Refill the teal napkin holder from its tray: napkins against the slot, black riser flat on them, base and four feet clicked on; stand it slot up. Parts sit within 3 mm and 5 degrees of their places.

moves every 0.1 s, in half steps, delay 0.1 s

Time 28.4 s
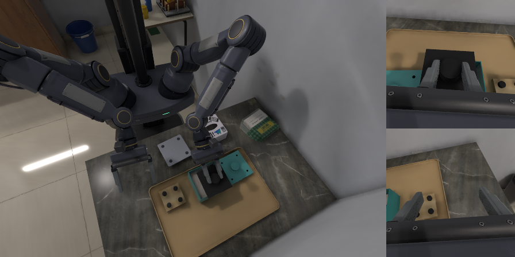C559 R463663289525558422405500470099e390578342 L527678301533556424408500461038e543588383

hold
hold
hold
hold
hold
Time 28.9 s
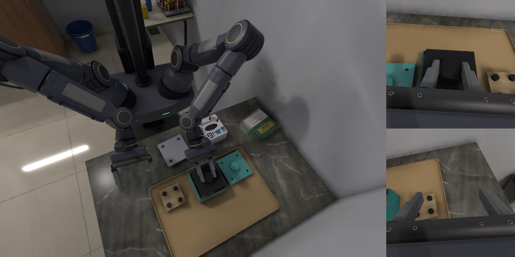C559 R463663289525558422405500470099e390578342 L525679302533556424408500461038e543588382

hold
L500498502
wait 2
L500512502500498500500
L500524502e497518478
L500532500498498500500
L498532500
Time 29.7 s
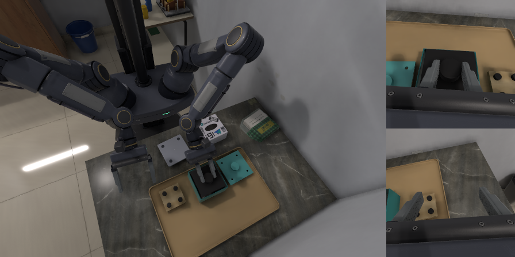C559 R463663289525558422405500470099e390578343 L525683302534556424409500460038e543591379

L500524502
L500516502500500500517
L500508502
hold
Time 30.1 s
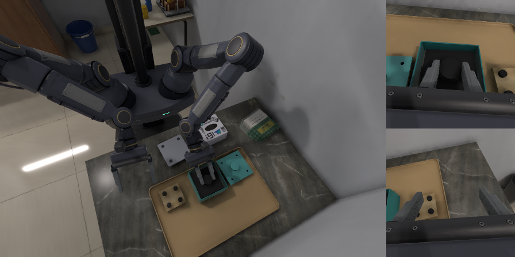C559 R463663289525558422405500470099e390578343 L525688302534556424409500459038e544595376

L498498502
hold
hold
hold
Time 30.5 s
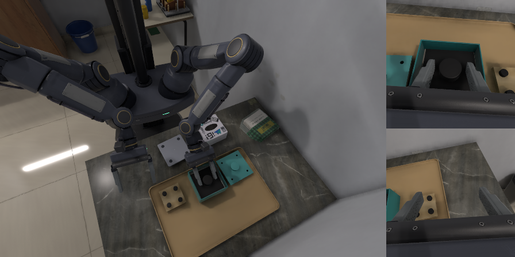C559 R463663289525557422405500470099e390578343 L525688302534556424409500459055e544595376

hold
L500484502
L503472504
L518466513500498500500
L536468525502498500504
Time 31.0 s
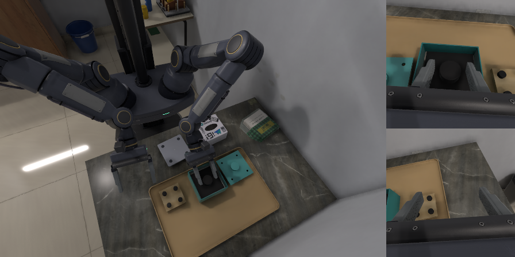C559 R463663289525557422405500470099e390578343 L525685302534556424409500459055e544591380

L559470539502496500500
L577474551502494502506
L583488554502494502500
L585500553502494502500
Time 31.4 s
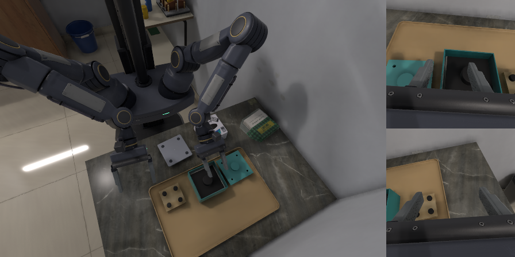C559 R463663289525557422405500470099e390578343 L539679311536557426410500456061e548584395

L577522551502494502500
L566542544
L541550528502498500500
L521546515
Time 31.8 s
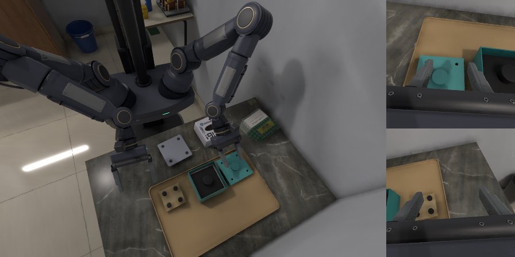C559 R463663289525558422405500470099e390578343 L554685321538558428412500453061e555587401

L505526505500498500500
L500508502
hold
hold
